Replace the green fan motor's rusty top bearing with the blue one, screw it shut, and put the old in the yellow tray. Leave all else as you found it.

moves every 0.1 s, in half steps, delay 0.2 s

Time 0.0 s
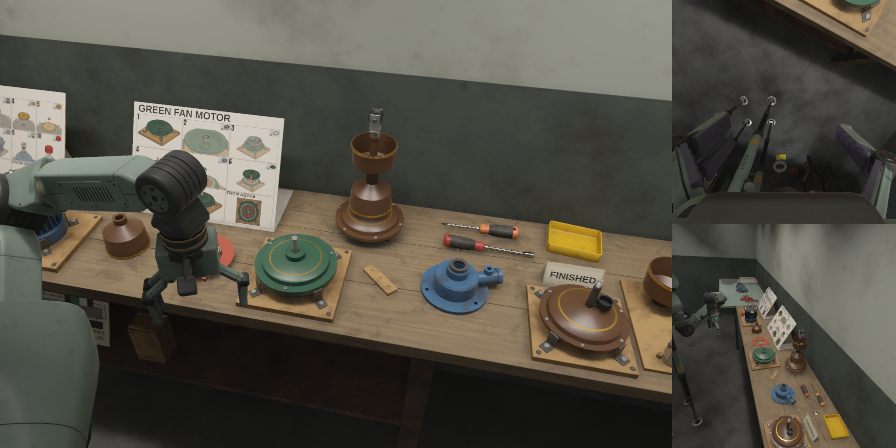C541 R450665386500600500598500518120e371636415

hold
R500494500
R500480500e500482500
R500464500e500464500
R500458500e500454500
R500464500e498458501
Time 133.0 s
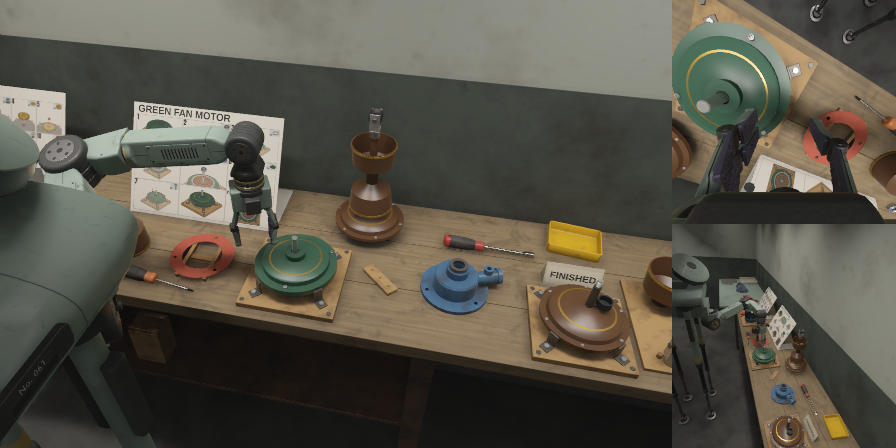C541 R461701470499600499402499479066e370654470

R576496495501548498500
R555534495501536498500
R528556500501518498500
R510556500e504538508
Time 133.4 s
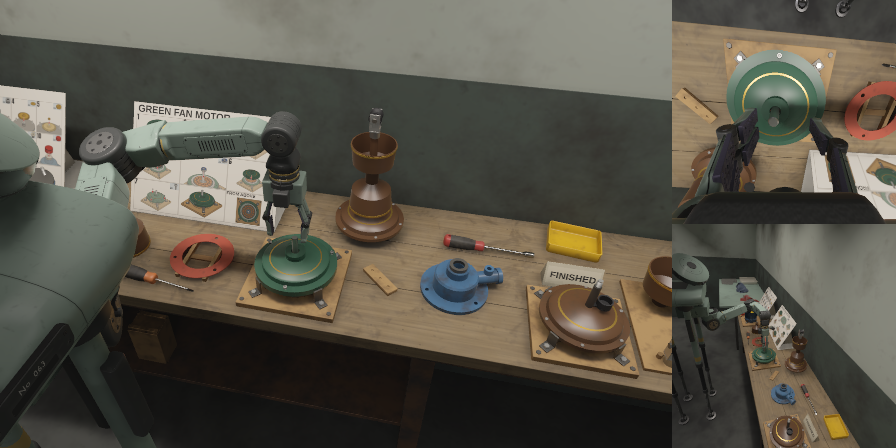C541 R479697469500600500401500517066e389652474

R500548500e495534506
R498536499e495522503
R497522500500500500500
R499512502500500500460
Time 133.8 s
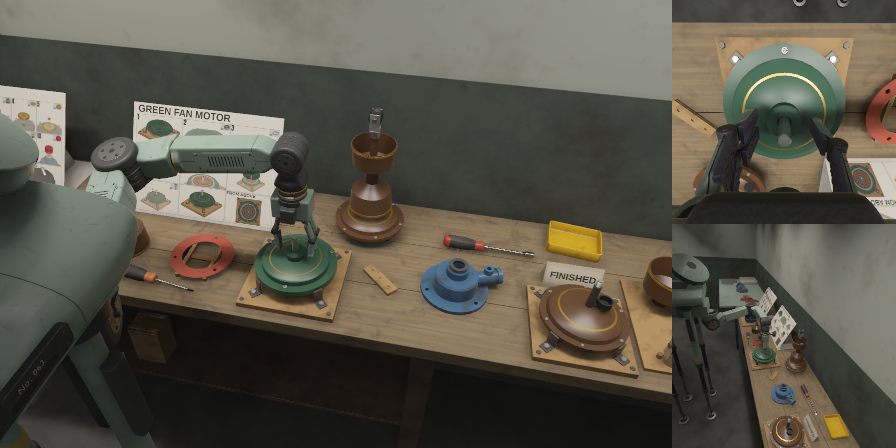C541 R481708469500600500402500522066e392659476

R500504500500500500460
R500502500500500500460
hold
R500500500
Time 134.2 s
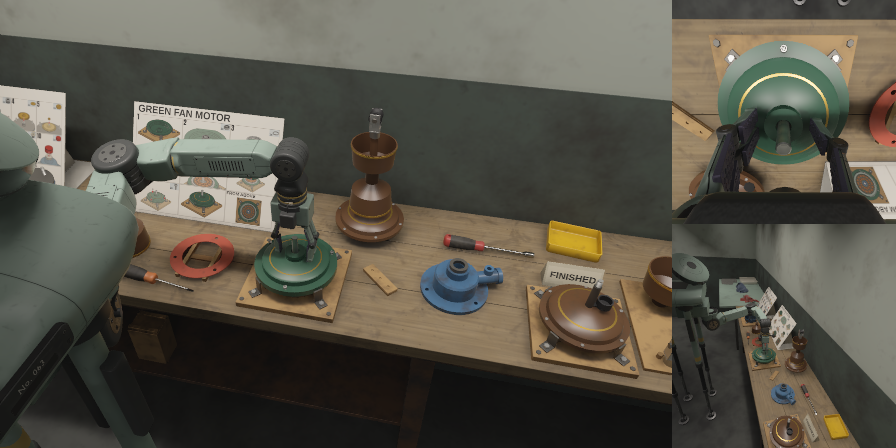C541 R481710469500600500402500522066e392660476

R500500500500500500460
R500500500500500500460
R500500500500500500490
R500500500500500500490
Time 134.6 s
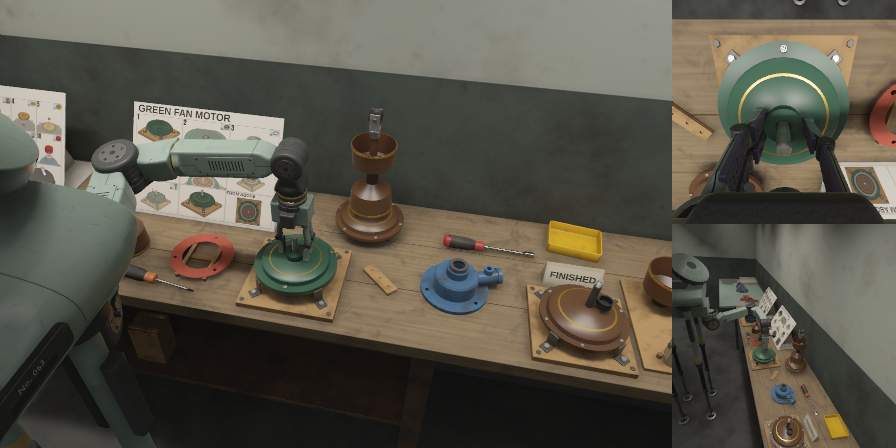C541 R481711469500600500402500522046e392660476

R500500500500500500490
R500498500
R500494500
R500488500
R500480500
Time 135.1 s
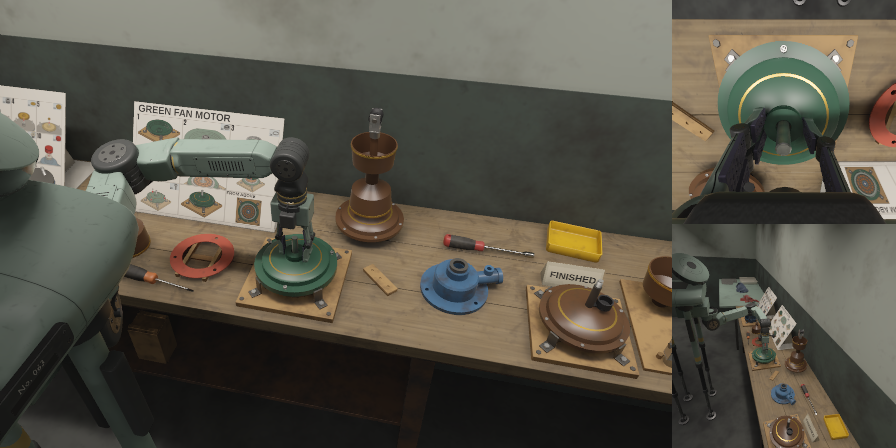C541 R481711469500600500402500522046e392660476

R500476500
R500480500
hold
hold
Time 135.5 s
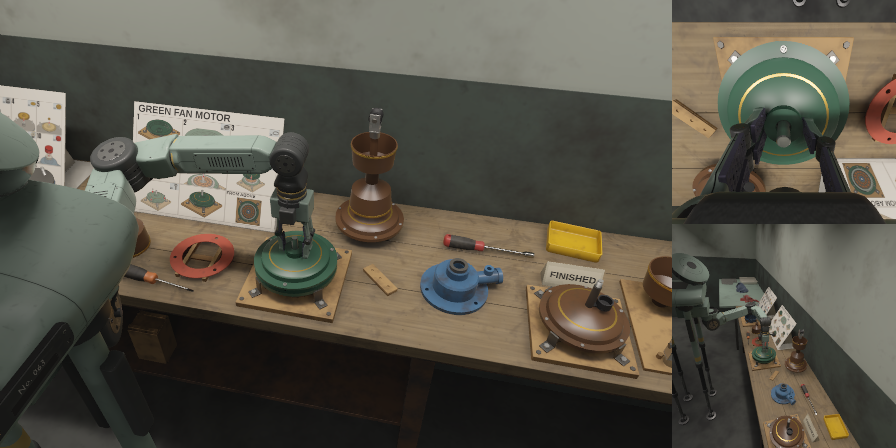C541 R481707469500600500402500522046e392659476

hold
R500484500
R500468500
R500448500
R501436498e503454490
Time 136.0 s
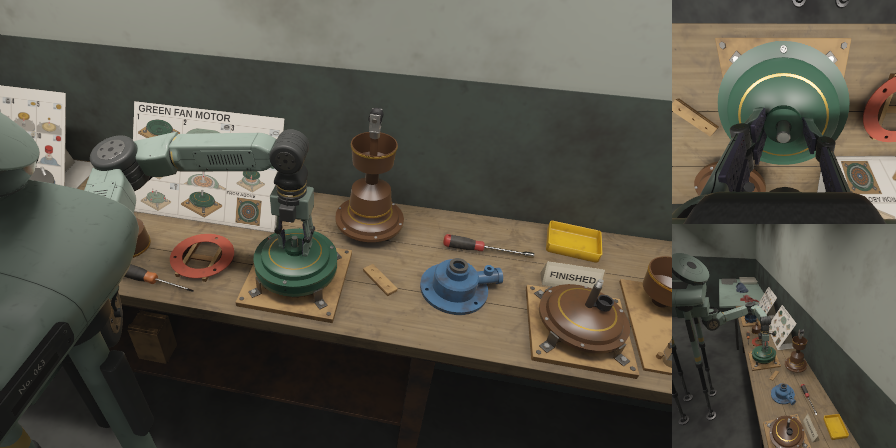C541 R481705469500600500402500522046e392658476

R503420497e504430483
R511414493e512434482
R540432476
R570462454
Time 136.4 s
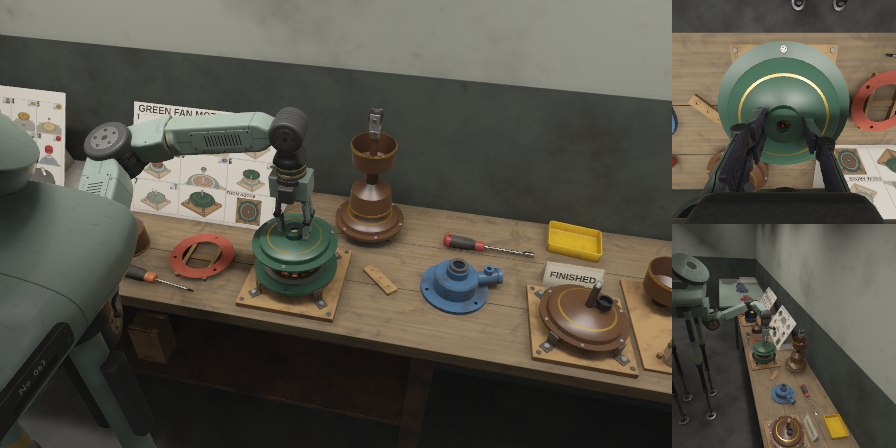C541 R481691469500600500402500522046e392649474

R588486442
R593494439
R593498439
R593498439
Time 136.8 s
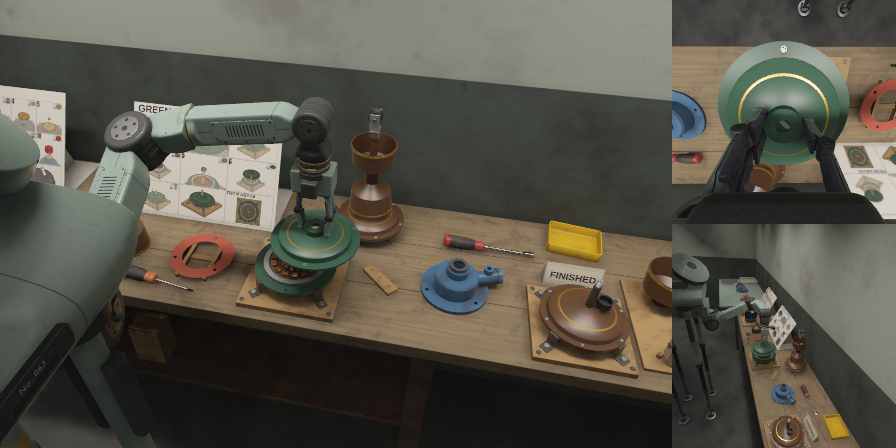C541 R496684459499600500402499522046e406641471

R592498440
R593500439
R590506439
R589512440
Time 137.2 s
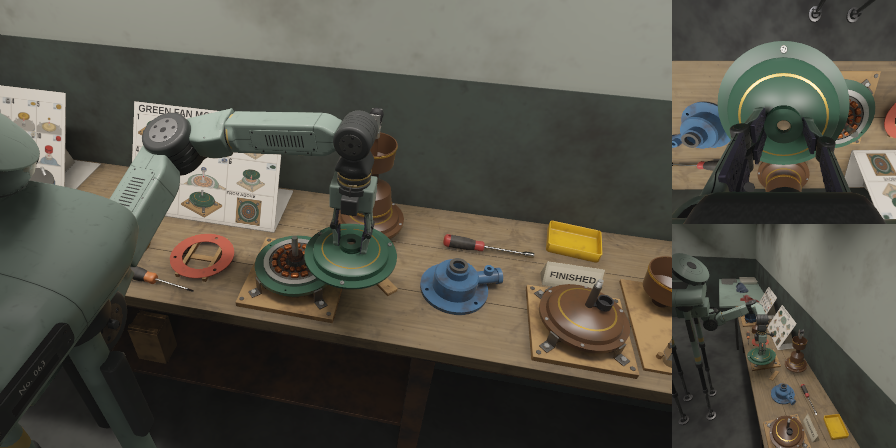C541 R515684447499600500402499522046e426639466

R588526442
R582542445
R563564460
R545584472e543550488
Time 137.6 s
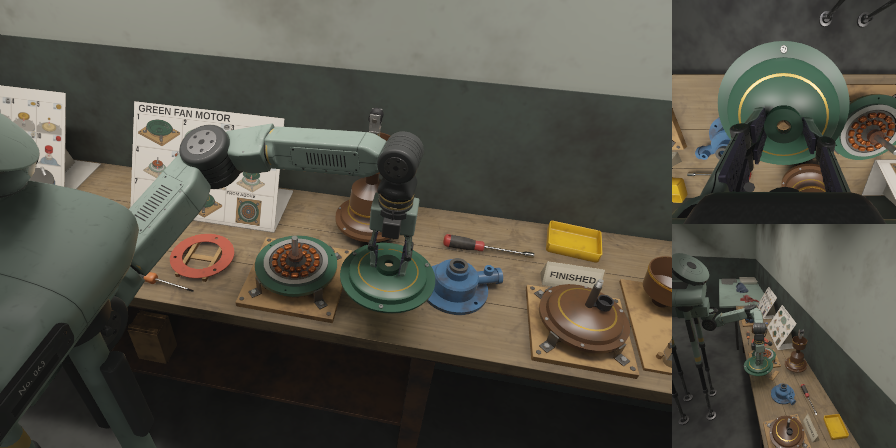C541 R533689434499600500402499522046e445640457

R523600488
R507606495
R499596502
R497580500
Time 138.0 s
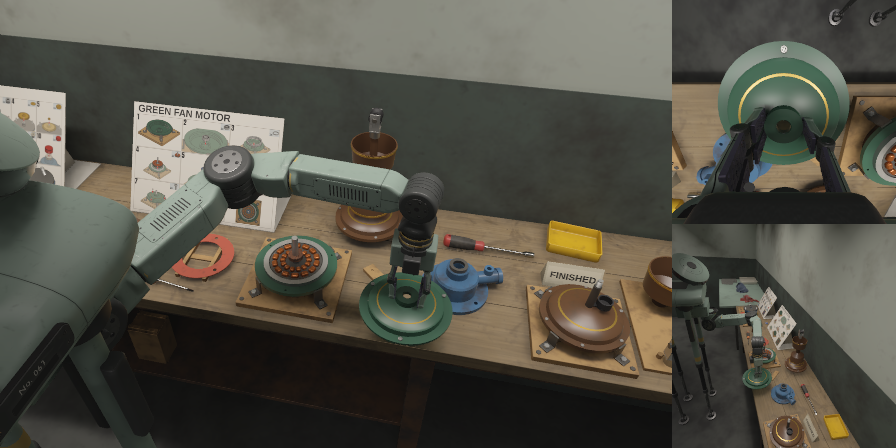C541 R541707429500600500402500522046e455650454

R500554500
R498530499
R499516502
R499512502
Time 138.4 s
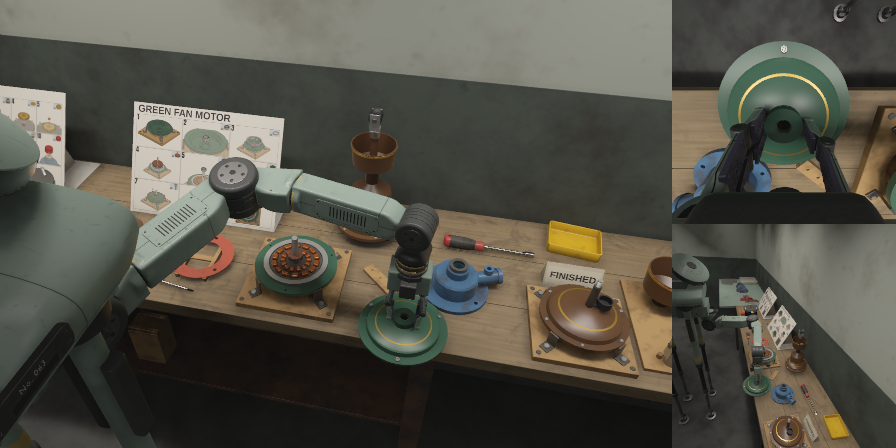C541 R541722429500600500402500522046e455658456

R500506500
R500504500500500500519
R500500500
hold
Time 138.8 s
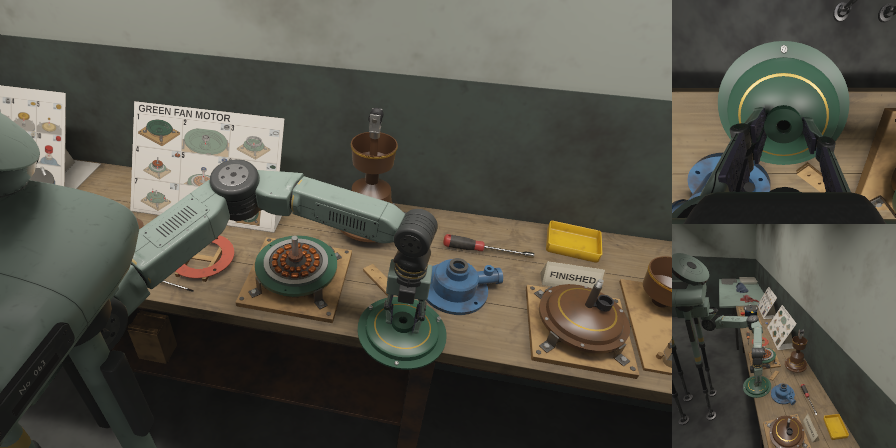C541 R541724429500600500402500522046e455659456

hold
hold
hold
hold
